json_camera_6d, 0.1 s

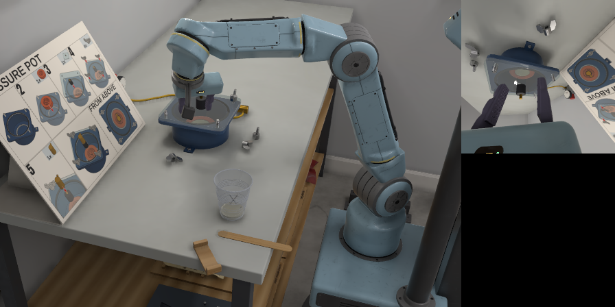R -105 -105 1245, -14 61 78, -95 14 -28, 51. Camera 732, 3 -84 -55
{"arm": {"position": [-0.105, -0.105, 1.245], "rotation": [0.278, 0.782, -0.558, -0.950, 0.138, -0.281], "gripper": 0.051}}

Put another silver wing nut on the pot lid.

{"arm": {"position": [-0.132, -0.071, 1.220], "rotation": [0.429, 0.792, -0.433, -0.873, 0.242, -0.424], "gripper": 0.051}}
